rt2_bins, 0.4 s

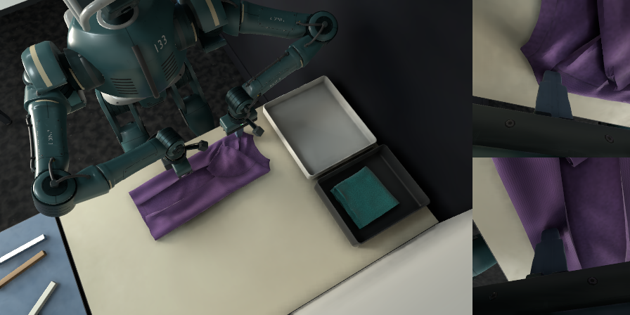R 293 -25 777, -1 0 -100, 100 0 -1, 0. L 265 197 777, -3 -1 -100, 4 -100 1, 0. Base. Camera 747 -44 1807, -36 17 -92, 47 88 -2

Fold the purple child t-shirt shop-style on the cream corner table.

0 128 128 135 128 128 128 255 128 129 134 128 131 128 255 128 128 128
